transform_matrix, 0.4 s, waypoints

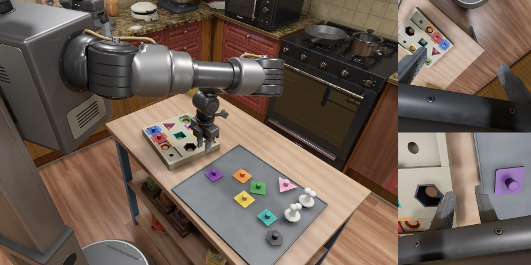R 414 -335 84, 0 0 -100, -42 -91 0, 32. L 315 15 490, 0 0 -100, 0 100 0, 110. Base. Camera -353 -615 832, 72 28 -64, 38 -92 2
right matrix: 0.907 -0.421 0.000 0.414 -0.421 -0.907 0.000 -0.335 -0.001 0.000 -1.000 0.084; gripper: 0.032
left matrix: -1.000 -0.001 0.000 0.315 -0.001 1.000 0.000 0.015 0.000 0.000 -1.000 0.490; gripper: 0.110
base: 0.000 0.000 0.000

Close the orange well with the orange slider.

right matrix: 0.907 -0.422 0.000 0.393 -0.422 -0.907 -0.001 -0.501 0.000 0.001 -1.000 0.079
left matrix: -1.000 -0.001 -0.001 0.315 -0.001 1.000 0.001 0.015 0.001 0.001 -1.000 0.490
